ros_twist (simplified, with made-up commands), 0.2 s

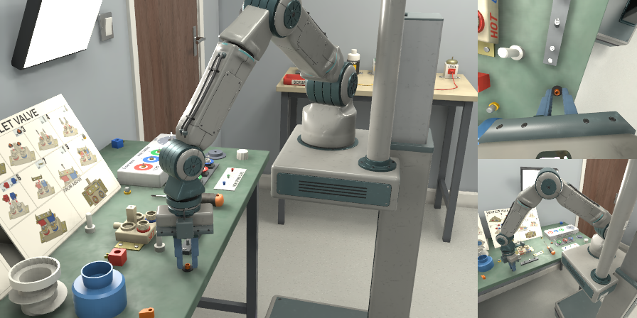R 280 500 20, -1 0 -100, -94 -35 0, 19. Base. Camera -77 1350 603, 26 -90 -36, -96 -28 0

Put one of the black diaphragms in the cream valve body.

twist: {linear: {x: 0.000, y: -0.003, z: -0.002}, angular: {x: 0.00, y: 0.00, z: 0.00}}
gripper: {position: 0.000}
cmd_vel: {linear: {x: 0.000, y: 0.000}, angular: {z: 0.00}}
